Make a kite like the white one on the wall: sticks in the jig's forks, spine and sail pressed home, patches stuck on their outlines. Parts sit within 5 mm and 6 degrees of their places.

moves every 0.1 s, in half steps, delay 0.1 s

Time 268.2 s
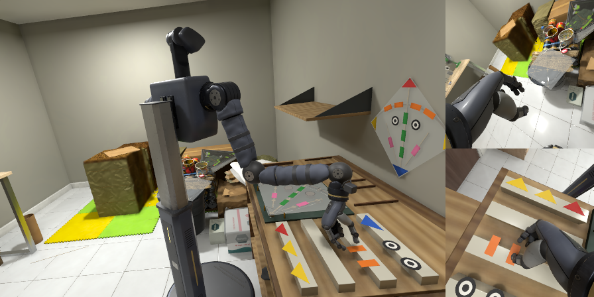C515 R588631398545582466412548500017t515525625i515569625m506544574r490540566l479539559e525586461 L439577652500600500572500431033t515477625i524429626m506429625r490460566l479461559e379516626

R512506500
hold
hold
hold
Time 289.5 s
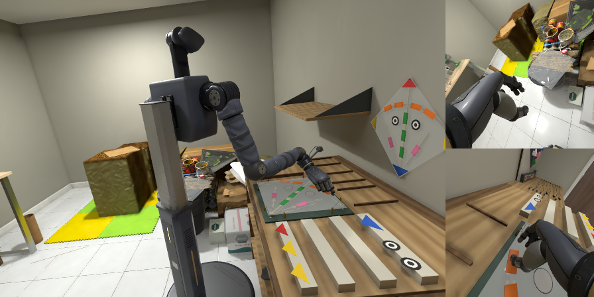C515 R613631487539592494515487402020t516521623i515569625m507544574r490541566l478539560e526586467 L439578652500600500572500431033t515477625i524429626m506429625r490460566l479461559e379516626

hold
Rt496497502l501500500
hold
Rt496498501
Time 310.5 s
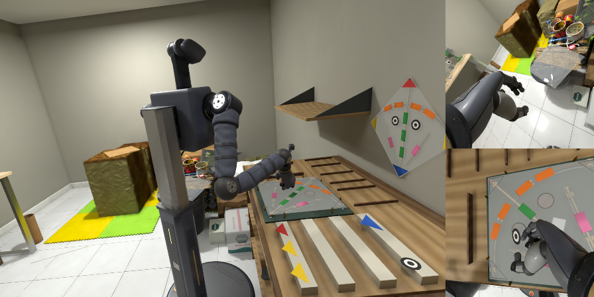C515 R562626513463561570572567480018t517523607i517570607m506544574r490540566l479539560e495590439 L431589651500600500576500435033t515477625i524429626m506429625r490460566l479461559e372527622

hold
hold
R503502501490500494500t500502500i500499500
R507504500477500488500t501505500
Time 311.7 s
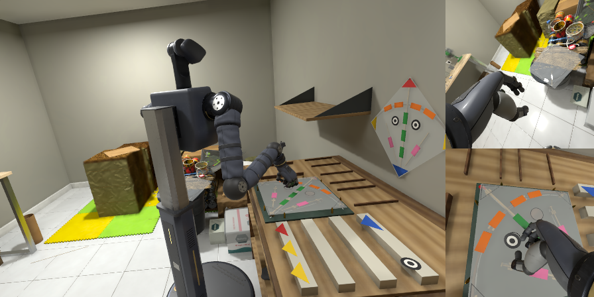C515 R568629512482591538584535458013t517527606i517567607m506544573r490540565l478539559e503593444 L430589651500600500576500435033t515477625i524429626m506429625r490460566l479461559e372527622

R508508502472500484500t500502500i500498500m500500497r500500497
R508510502472502484500t500502500i500498500m500500497r500500497l501500498e524506516
R507512500472502484500t500502500m500500497l500500498
R508512502472500484500t500502500i500498500m500500497r499501498l500500498
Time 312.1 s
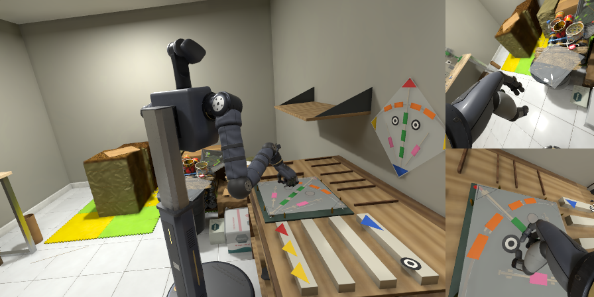C515 R570632512495599516586512451009t517530606i518564607m506544569r491540561l479539556e508595449 L430589651500600500576500435033t515477625i524429626m506429625r490460566l479461559e372527622

R508512502470500485500t500502500l500501498
R508510502473500486500i500498500r500501499
R505506501483500491500t500502499i500498499r500501499l500501499
Ri500498499r500501499
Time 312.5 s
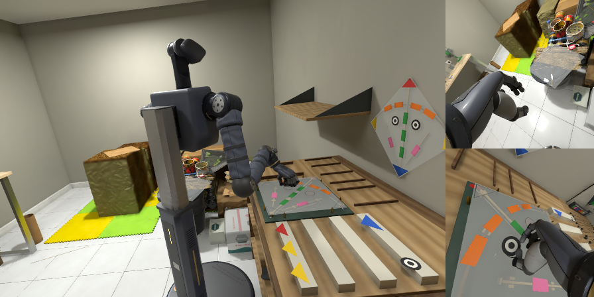C515 R572634511504600498587496450006t517532606i518562607m506544567r490541560l479540554e511596452 L430589651500600500576500435033t515477625i524429626m506429625r490460566l479461559e372527622

Rt500500501i500500501m500500508r500499506l500499506
Rt501500501i500499501m500500507r500499506l500498505
Rt501499501i500501501m500500506r500499506l500499505
Rr500500502
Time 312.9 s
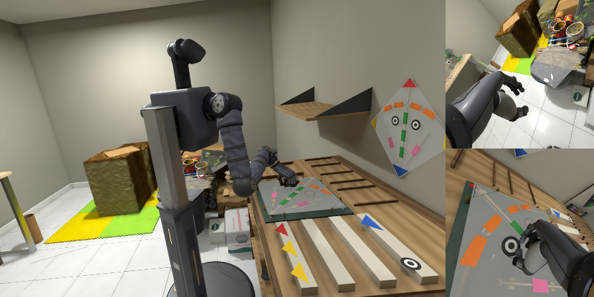C515 R572634511504600497587495450004t518533606i518561608m506543573r490540565l478539559e512596453 L430589651500600500576500435033t515477625i524429626m506429625r490460566l479461559e372527622

hold
hold
hold
R497502499500506500500i500499500
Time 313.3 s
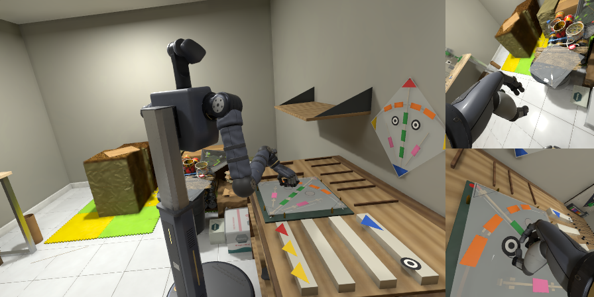C515 R572634511504600497587495450005t518532606i518562608m506543574r490540566l478539560e512596453 L430589651500600500576500435033t515477625i524429626m506429625r490460566l479461559e372527622

R496502498500512500500
R495504496500516500500
R495504496500518500500
R495506496500520500500
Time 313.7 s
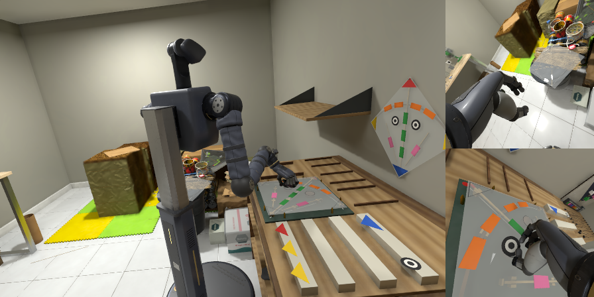C515 R571634511504600497582495443005t518532606i518562608m506543574r490540566l478539560e510597455 L430589651500600500576500435033t515477625i524429626m506429625r490460566l479461559e372527622

R497506495500520500500
R496504498500516500500
R496504498500512500500
R499504498500508500500
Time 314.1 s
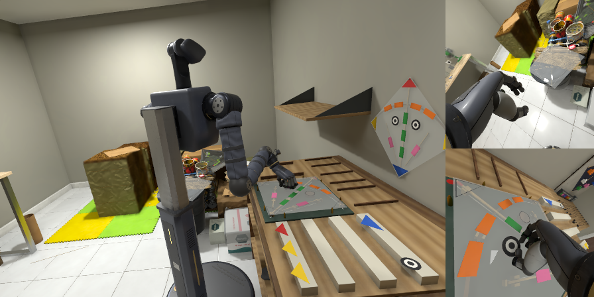C515 R571635510503600497574495433005t518532606i518561608m506543574r490540566l478539560e508599460 L430589651500600500576500435033t515477625i524429626m506429625r490460566l479461559e372527622

R499502498e504500500
hold
hold
hold
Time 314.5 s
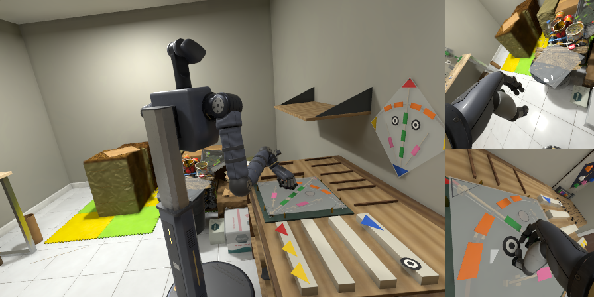C515 R570636510503600497572495431005t518532606i518561608m506543574r490540566l478539560e509599460 L430589651500600500576500435033t515477625i524429626m506429625r490460566l479461559e372527622

R500502500498500497500
R500502500495500496500
R500504500495500496500
R500504500495500496500
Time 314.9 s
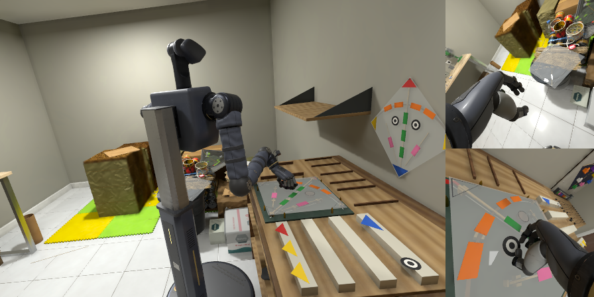C515 R570636510505600495572492431005t518532606i518561608m506543574r490540566l478539560e509599460 L430589651500600500576500435033t515477625i524429626m506429625r490460566l479461559e372527622

hold
R500504500t499500501
hold
hold
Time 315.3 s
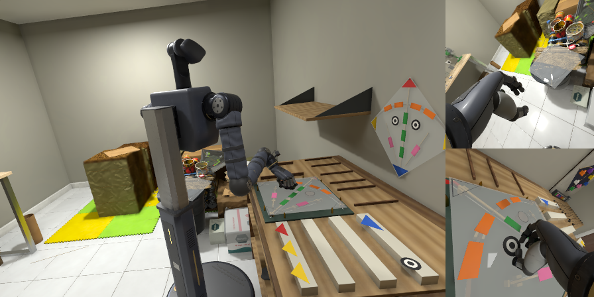C515 R570636510507600493572490431005t518533605i518562608m506543574r490540566l478539560e509599461 L430589651500600500576500435033t515477625i524429626m506429625r490460566l479461559e372527622

R502504499499500498500t499491502i499509500
R502504496t498485501i498514499
R504504495499500498500
R504504495t498485502i499505500
